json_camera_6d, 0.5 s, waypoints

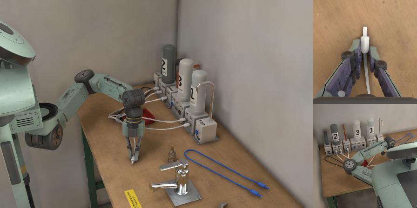R -93 207 1464, -2 93 35, -99 -6 9, 13. Base. Camera 949, 1 -86 -51
{"arm": {"position": [-0.093, 0.207, 1.464], "rotation": [-0.100, 0.350, -0.931, -0.995, -0.056, 0.085], "gripper": 0.013}, "base": [0.000, 0.000, 0.000]}

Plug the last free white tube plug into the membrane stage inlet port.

{"arm": {"position": [-0.009, 0.129, 1.436], "rotation": [0.233, 0.411, -0.881, -0.874, 0.486, -0.004], "gripper": 0.000}, "base": [0.000, 0.000, 0.000]}
